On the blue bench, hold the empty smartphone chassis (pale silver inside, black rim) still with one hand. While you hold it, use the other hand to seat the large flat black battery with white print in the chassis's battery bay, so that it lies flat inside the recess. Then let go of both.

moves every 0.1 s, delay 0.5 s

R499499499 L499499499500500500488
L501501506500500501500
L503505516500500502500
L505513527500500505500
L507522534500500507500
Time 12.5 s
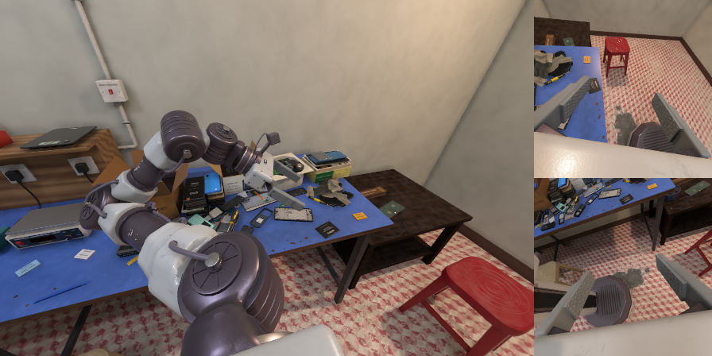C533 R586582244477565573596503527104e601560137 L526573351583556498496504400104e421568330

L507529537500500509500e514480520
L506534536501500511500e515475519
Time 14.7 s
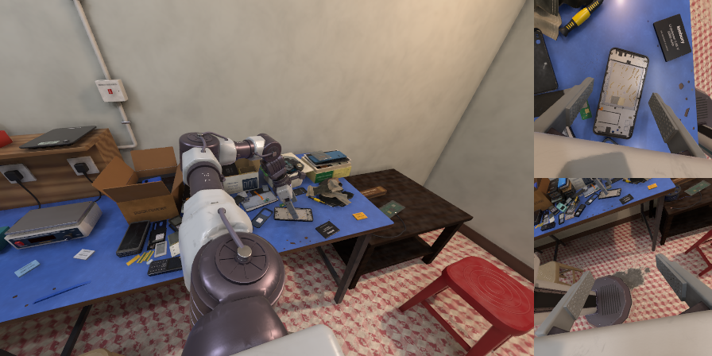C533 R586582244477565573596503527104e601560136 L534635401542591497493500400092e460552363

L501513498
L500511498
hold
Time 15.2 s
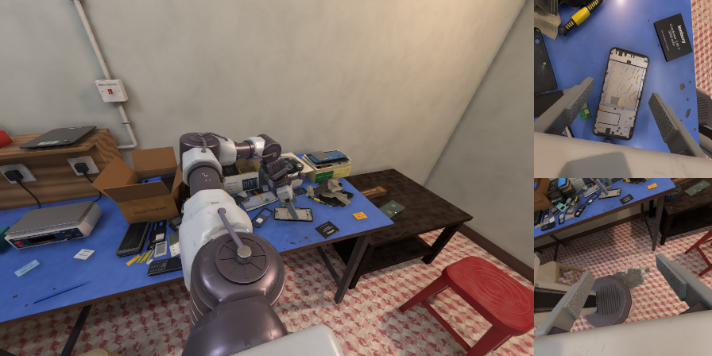C533 R586582244477565573596503527104e601560136 L534637401542591497494500400092e460553364

L499499499500500500484
hold
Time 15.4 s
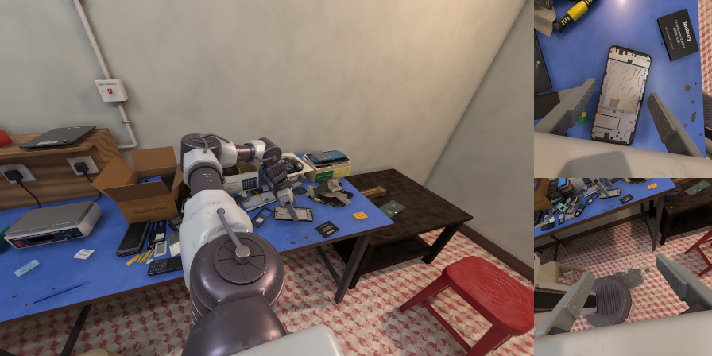C533 R586582244477565573596503527104e601560136 L535640401542591498494500400086e461553364

hold
hold
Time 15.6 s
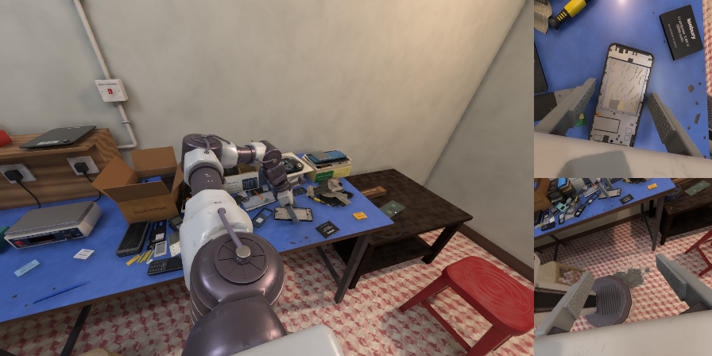C533 R586582244477565573596503527104e601560136 L535641401542591498494500400086e461553364

hold
hold
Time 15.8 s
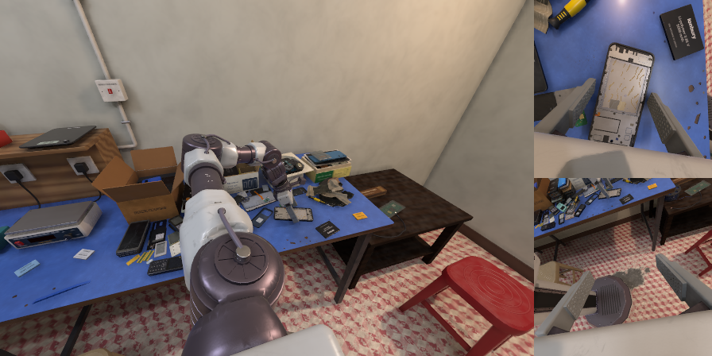C533 R586582244477565573596503527104e601560136 L534641401542591498494500400085e461553364

hold
hold
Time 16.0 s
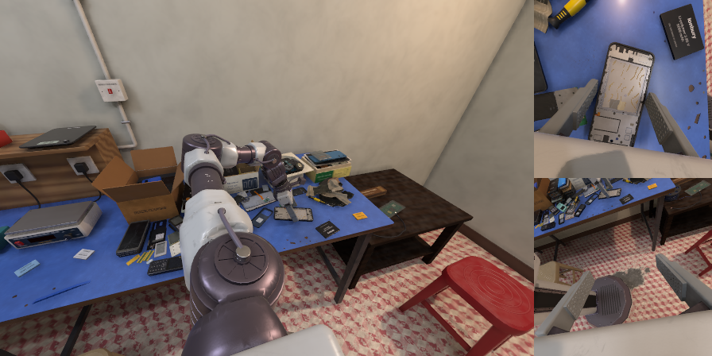C533 R586582244477565573596503527104e601560136 L534641401542591498494500400076e461553364

hold
hold
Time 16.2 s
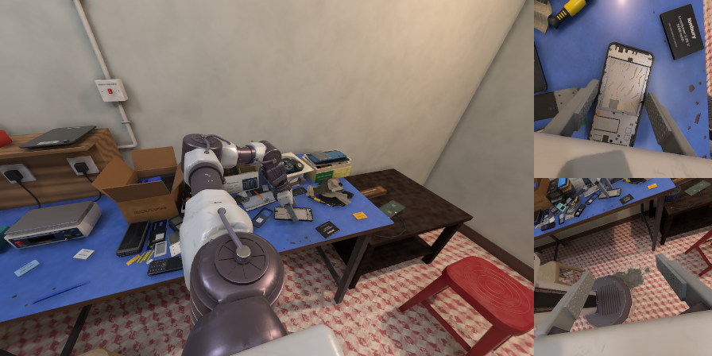C533 R586582244477565573596503527104e601560136 L534641401542591498494500400075e461553364

L499498499
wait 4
Le502494501
hold
L500498498e503489501
L500498498500500499500e503487501
L499499498e504488501
Le506490501
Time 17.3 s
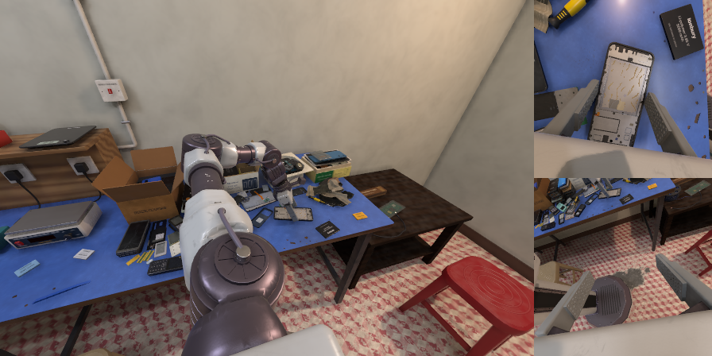C533 R586582244477565573596503527104e601560136 L534641401542591498494500400075e461553364

hold
Le506491501
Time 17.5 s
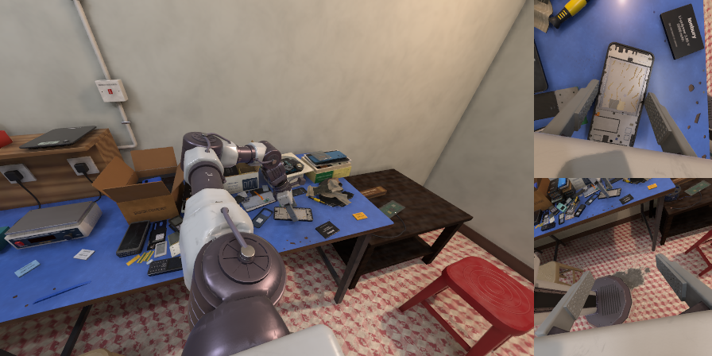C533 R586582244477565573596503527104e601560136 L534641401542591498494500400075e461551364

Le507488501
Le507488501
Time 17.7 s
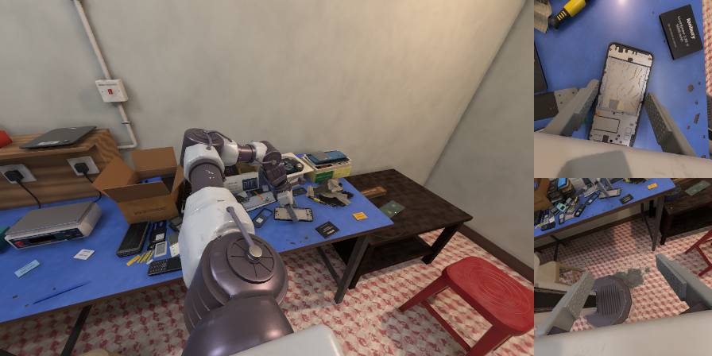C533 R586583244477565573596503527104e601561136 L534642400542591498494500400075e462549364

Le507490501
Le508489501
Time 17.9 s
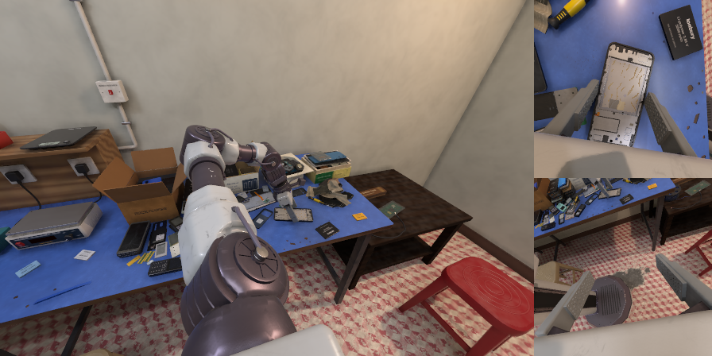C533 R586583244477565573596503527104e601561136 L534641400542591498494500400075e463547364

Le509489501
Le509490501
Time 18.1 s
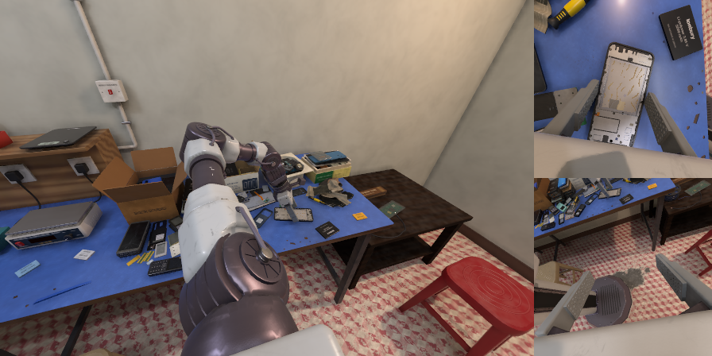C533 R586583244477565573596503527104e601560136 L534641401542591498494500400075e464544364

Le510489501
Le512488501
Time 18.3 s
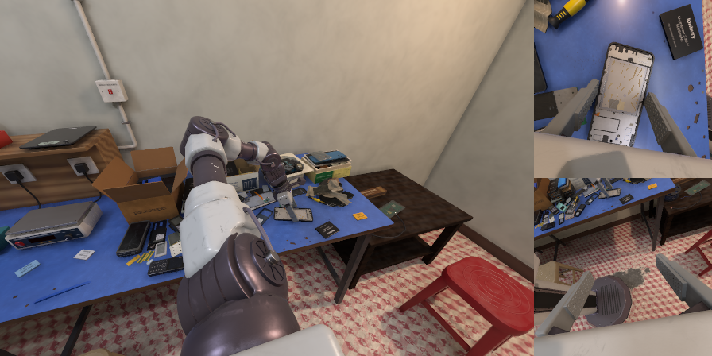C533 R586582244477565573596503527104e601560136 L535641400542591498494500400075e465542364

Le513489501
Le513490501
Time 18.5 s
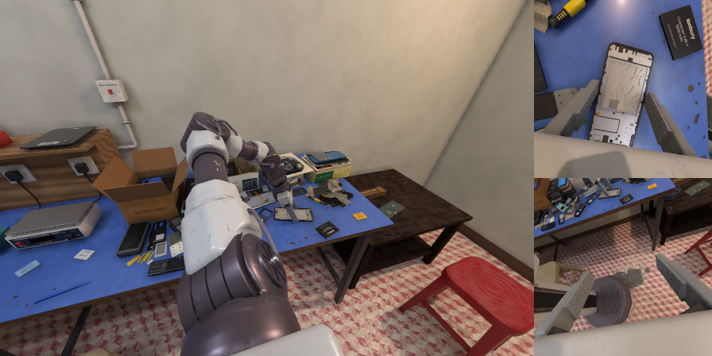C533 R586582244477565573596503527104e601560136 L534641400542591498494500400075e467539365

R499500499500500500488 Le515489501
R497500504 L500494498
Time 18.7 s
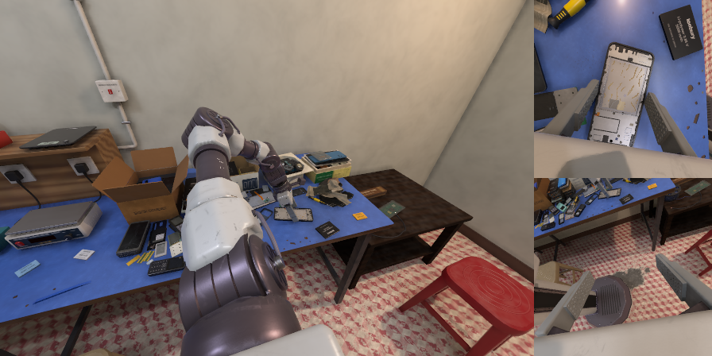C533 R586582244477565573596503527104e601560136 L535641400542591498494500400075e469537365

R494501511501500500500 L502488497
R490502521 L504485494500497500500
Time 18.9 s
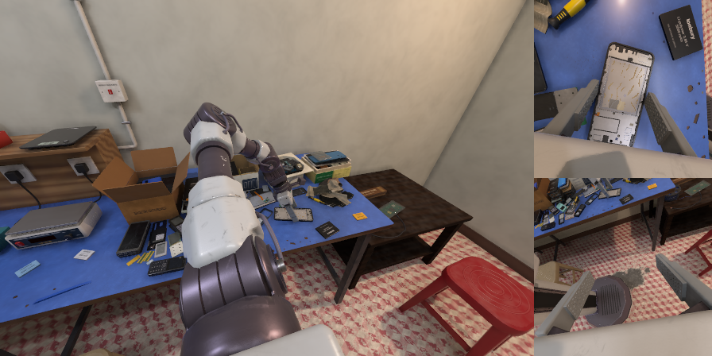C533 R586582244477565573596503527104e601560136 L535641400542591498494500400075e471534365

R487505528502500500500 L505486490500493500500
R486507531502500500500 L506488489500488500500
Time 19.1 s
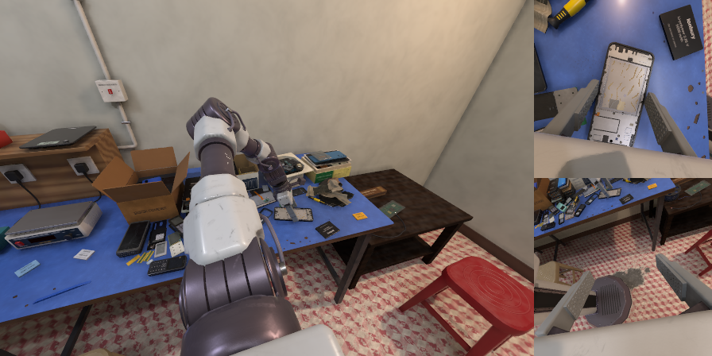C533 R586582244477565573596503527104e601560136 L534641400542591498494500400075e474531365

R486509531503500500500 L504491489500484500500
R486511530503500500500 L503493490500483500500
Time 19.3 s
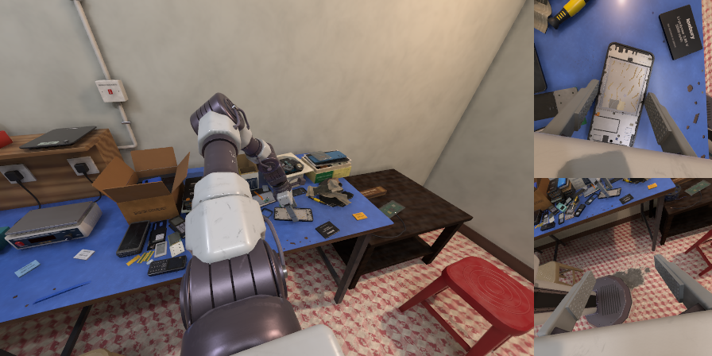C533 R585583246477565573596503527092e602561138 L535640400542591498494500400075e475529364

R486512529503500501500 L502494490500482499500
R486513529503500501500 L503495491500482499500
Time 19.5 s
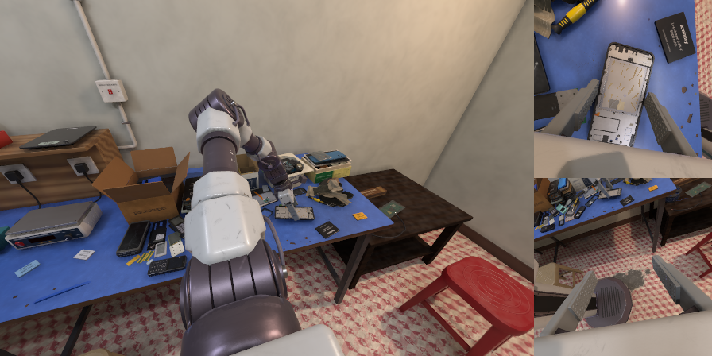C533 R583583251477564573596503527092e605562145 L536637399542591499497500400075e474527363

R487514529503500500500 L502496491500482500500
R487516529503501500500 L502496492500482500500
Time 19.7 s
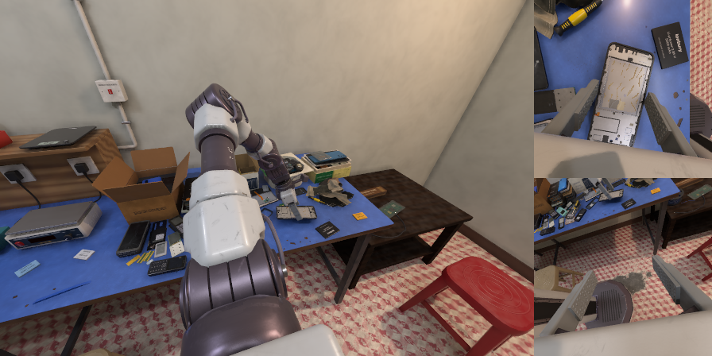C533 R580586259477563574596503527092e608564151 L537634396542591505511500401075e473524362

R487516528503501500500 L501497492500482500500
R487517528504500500500 L500498492500482500500
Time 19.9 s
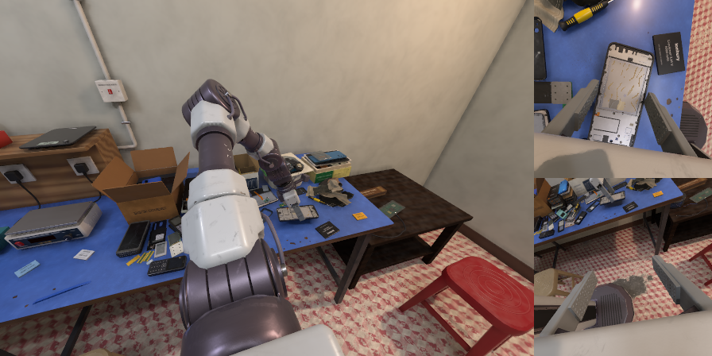C533 R577588264477562575596503528092e609567158 L538634395541591509520500402075e472523361

R487517528504500500500 L500498492500482500500
R487518528504500501500 L500498492500482500500e509501503
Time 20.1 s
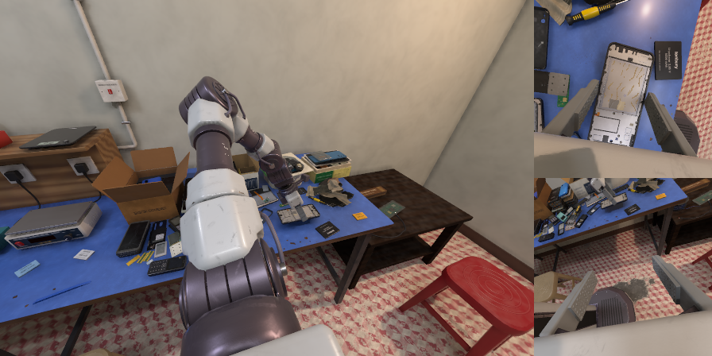C533 R575591271476560576596503528092e610571165 L539633393540590514533500406075e472522361

R487518527503500501500 L500498492500482500500
R488518527503500500500 L500499491500481500500
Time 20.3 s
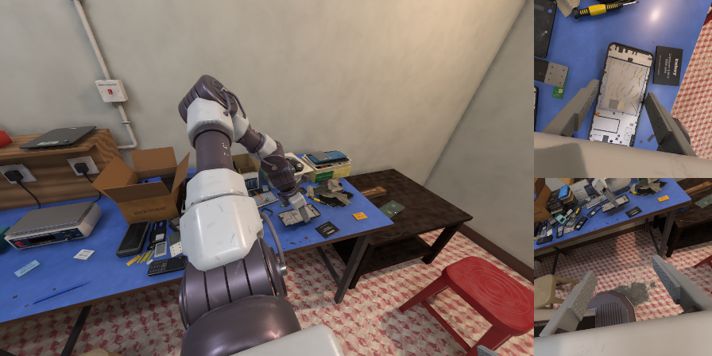C533 R572594277476558578596503527092e610575171 L539633392538590519545500411075e472522361

R488518526504501500500 L499499491500481500500
R487518527504501500500 L499499492500482500500
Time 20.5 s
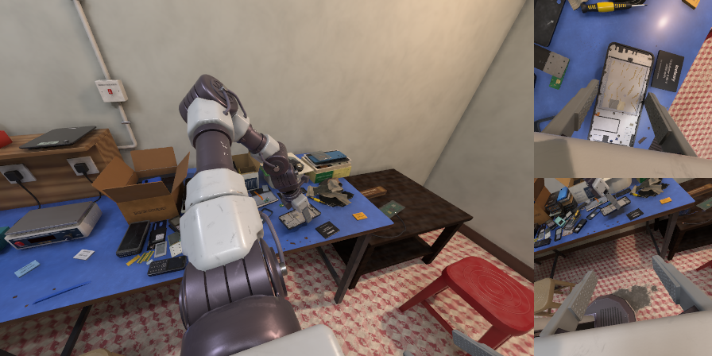C533 R569598283476556579596502528092e609580177 L539632390535590524557500418075e472522361

R487519527504500500500 L499499492500482500500
R488519527504500501500 L499500491500482500500
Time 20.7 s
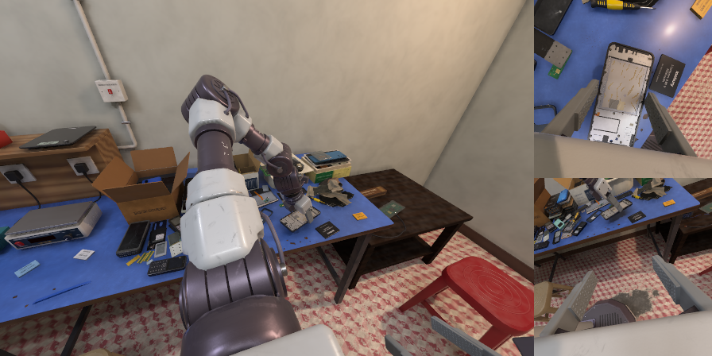C533 R567602289476554580596502528092e608586182 L539632389532590529567500426075e474522361

R488519526504500501500 L499500491500481500500
R488519526 L499500490500481500500e525505505
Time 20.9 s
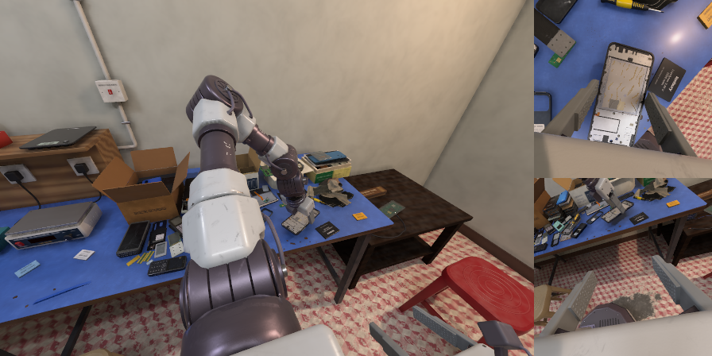C533 R564606295475553581596502528092e605591187 L540633387528590533577500436075e476523362

R488519526503500500500 L498500490500481500500e533496501
R489519527504501500500 L498500490500482500500e537490498
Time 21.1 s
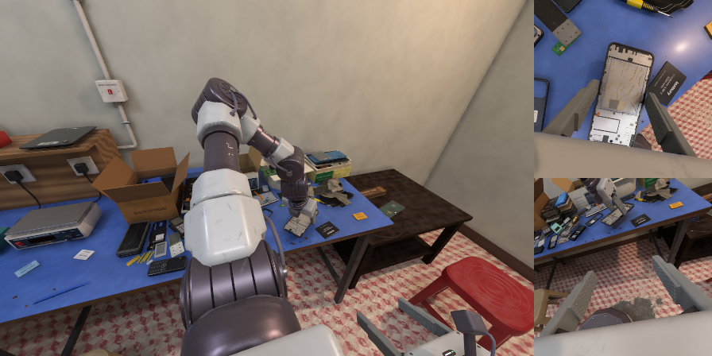C533 R561610301476550583596501528092e602597191 L539632386523590536584500446075e479525364

R489519527504501501500 L498501489499482500500
R488519527503500501500 L498501489499481500500
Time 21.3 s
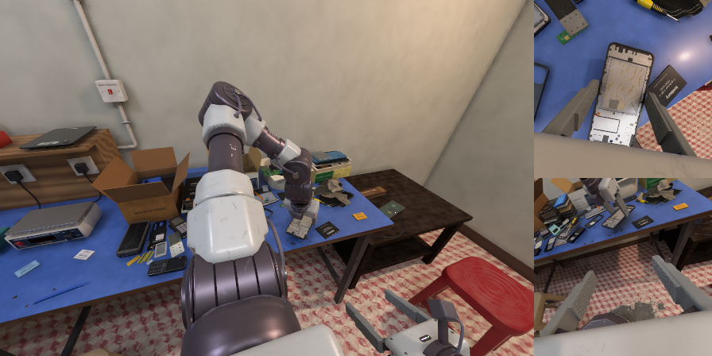C533 R559614307475548584596501528092e598603194 L539633384518590539591500458075e483526365

R488518527503500500500 L498502489500481500500
R489518527503500500500 L498503488500482500500
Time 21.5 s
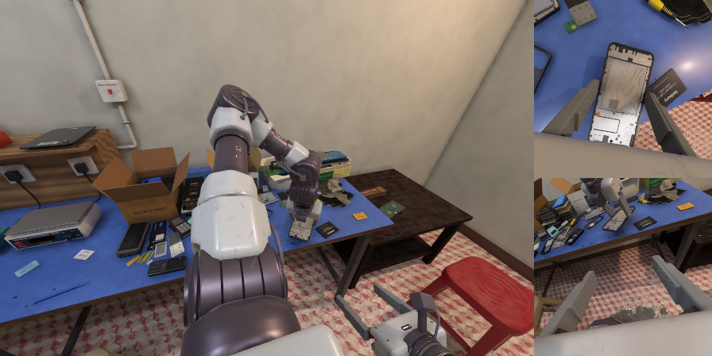C533 R557618312475547585596501528092e594607198 L539633382513590541596500471075e489526365

R489518527 L498505486500482500500
R489518527502501500500 L497505487500484500500
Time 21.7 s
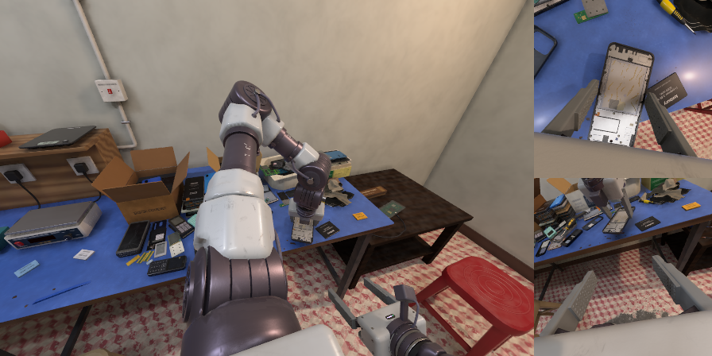C533 R554622318475544586596500528092e590611202 L539633380507590542599500484075e496523364

R489516528503501500500 L497506489500487500500
R489514526502500500500 L497507490500491500500
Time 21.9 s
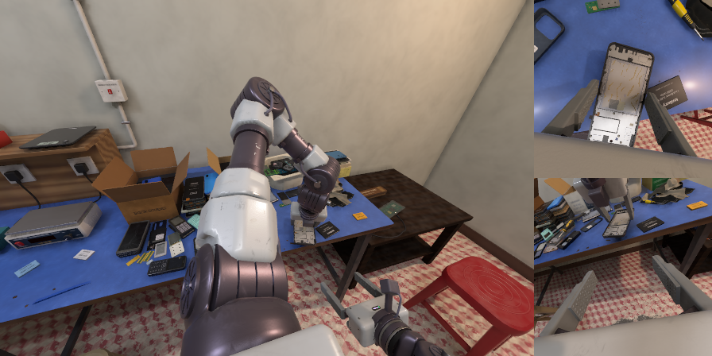C533 R552627324474543587596501528092e586614205 L539634378501591542600500498075e504522363

R491511524 L496509491
R494507519 L496508493
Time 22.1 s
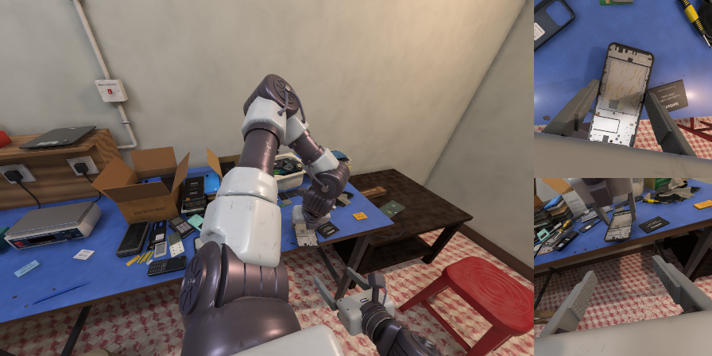C533 R549631330474541587596500528092e582616210 L538635376496591542599500511075e511521362

R496503513 L496506495
R497500507 L498503497
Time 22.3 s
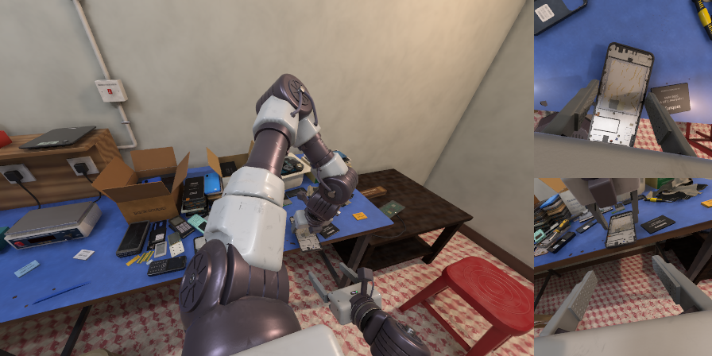C533 R547635336475540588596500528092e578618214 L538636374491590542598500521075e516522361

hold
L499499499
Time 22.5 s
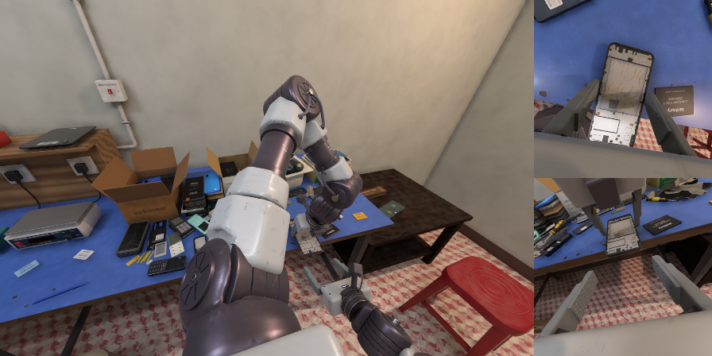C533 R545637342474539588596500528092e575617218 L537638372488590541596500527075e519523361

L499499499500499499500
hold
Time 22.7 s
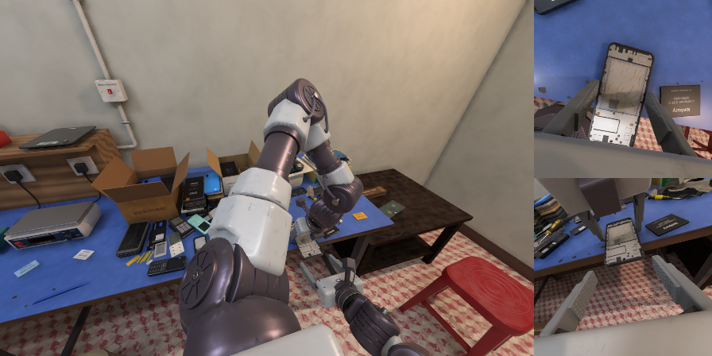C533 R544639346474539588596500528092e573617221 L537640371488591541596500527075e520524361

L499499499500500500500
hold
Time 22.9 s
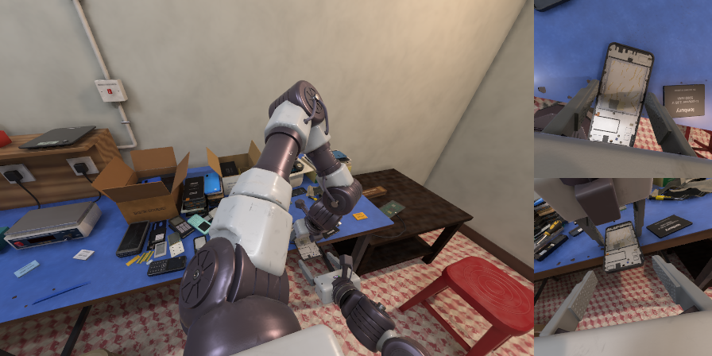C533 R543639347474539588596500528092e573617222 L536641370488591541596500527075e520524361

hold
hold
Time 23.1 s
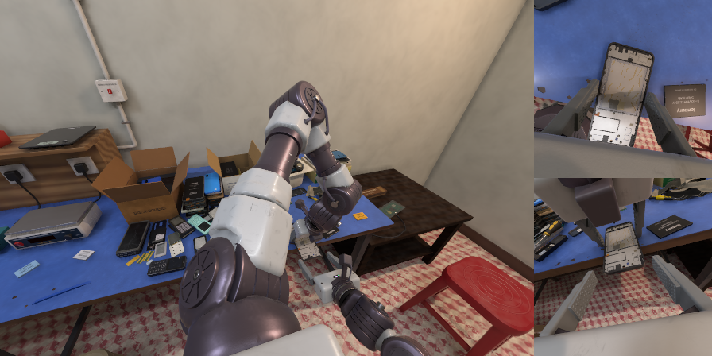C533 R543639347474539588596500528092e573617222 L536641370489591541596500528075e520524361

R499498498
hold
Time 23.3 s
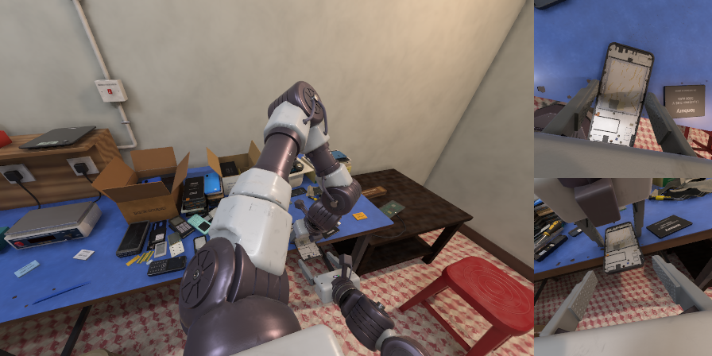C533 R543639347475539588596500528092e573617222 L536641370489591541596500528075e520524361

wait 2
R497498510
R495496519e496488521
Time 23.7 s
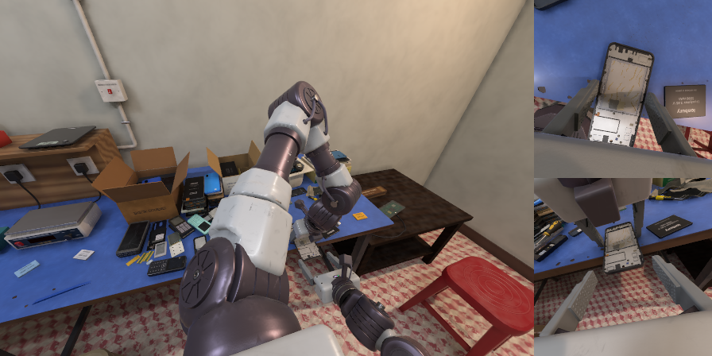C533 R543639347475539588596500528092e573617222 L536641370488591541596500528075e520524361

R494496516e502485518
Re509486508
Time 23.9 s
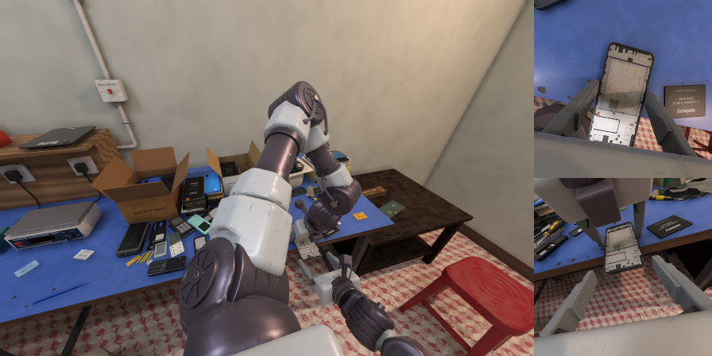C533 R543639347475539588596500528092e573617222 L536641370488591541596500527075e520524361

R500499499500500500495e511487504
R500502501e504492505
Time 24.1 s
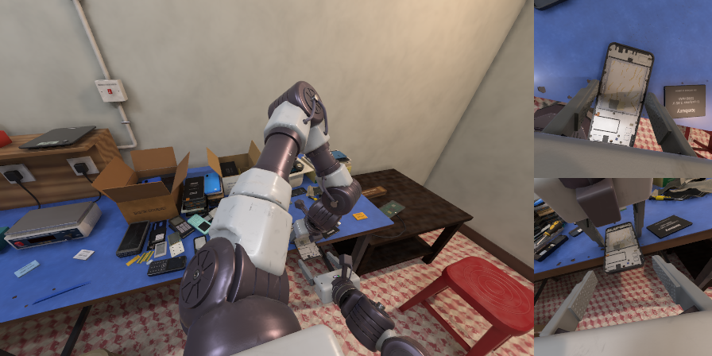C533 R543639349475539588596500528092e573616223 L536641370488591541596500527075e520524361

R498507504e497497507
R497506504
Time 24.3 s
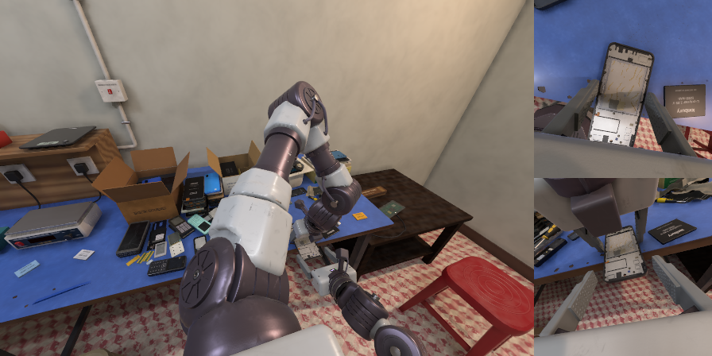C533 R542638353474539588596500528092e573613227 L536641370488591541596500528075e520524361

hold
R500499499
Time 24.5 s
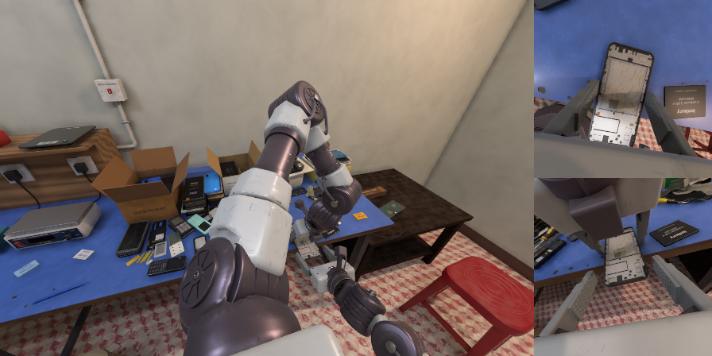C533 R542638353475539588596500528089e575610228 L536641370488591541596500527075e520524361

R500499499501501500481
R500499499
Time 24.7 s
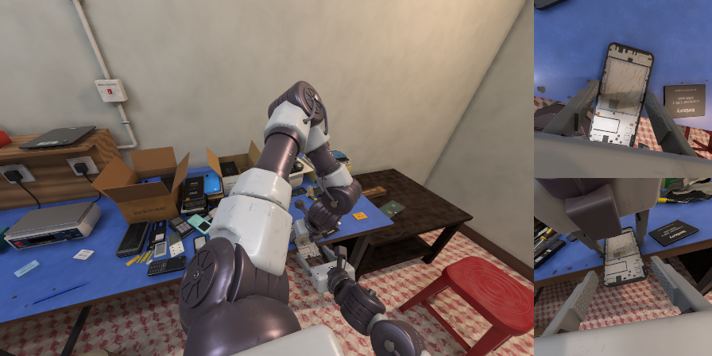C533 R541640354474539588596500528087e575610229 L536641370488591541596500527075e520524361

R499499499500500500500
hold
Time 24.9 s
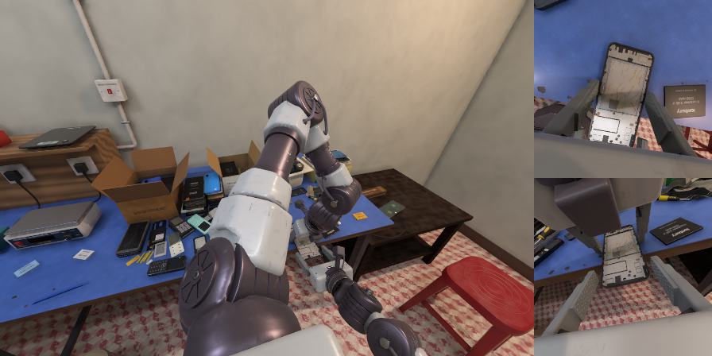C533 R541640354474539588596500528087e574610229 L536641370488591541596500528075e520524361

hold
hold
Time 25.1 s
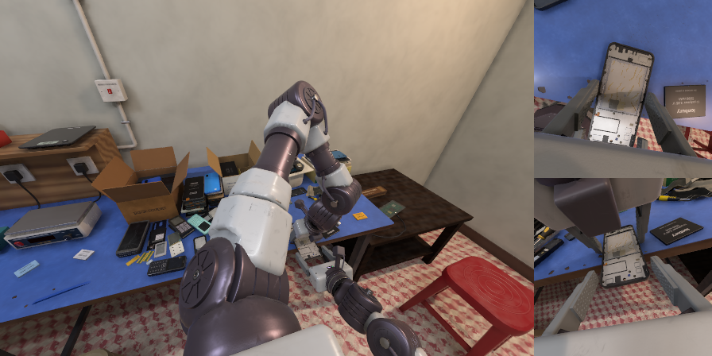C533 R541640354475539589596500527086e574610229 L536641370488591541596500527075e520524361

hold
hold
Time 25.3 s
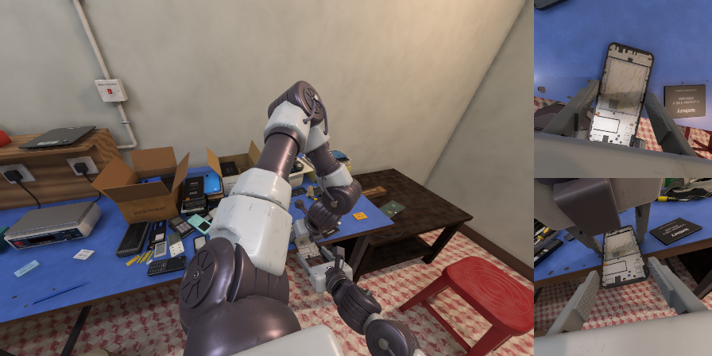C533 R541640354475539589596500527076e574610229 L536641370488591541596500528075e520524361

L500499499500500500511
hold
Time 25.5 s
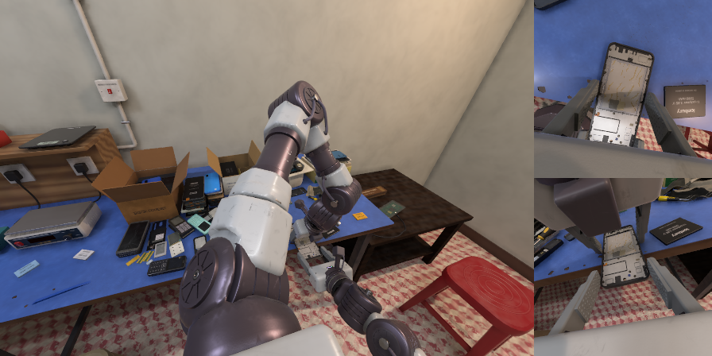C533 R541640354475539589596500527075e574610229 L536641370488591541596500528075e520524361

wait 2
L499496499
L499492499
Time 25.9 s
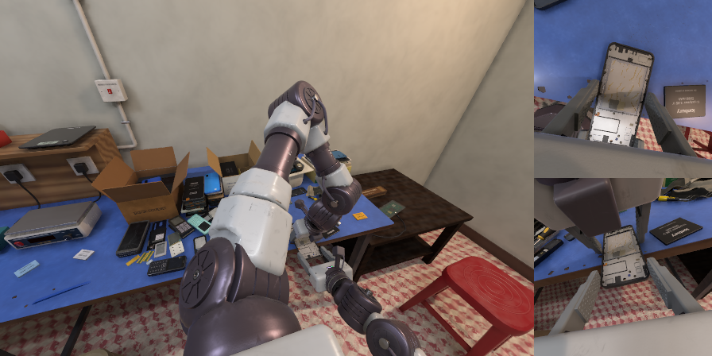C533 R541640354475539589596500527075e574610229 L536641370488591540596500528075e520524361

L501488499500502500500
L504486501501505500500
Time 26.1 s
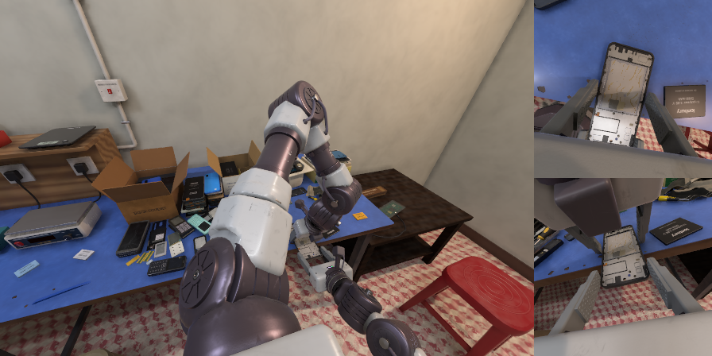C533 R541640354475539588596500528075e574610229 L536641370488591540596500528084e520524361

L508486503501509500500
L512488505500514500500
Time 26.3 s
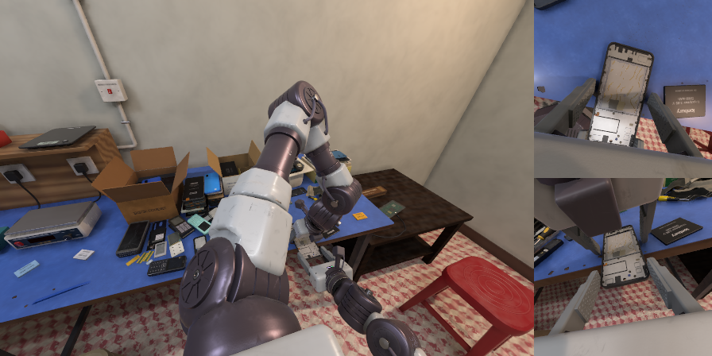C533 R541640354475539588596500528075e574610229 L536641370488591540596500528086e520524361

L515491506500518500488
L515494506501519500500
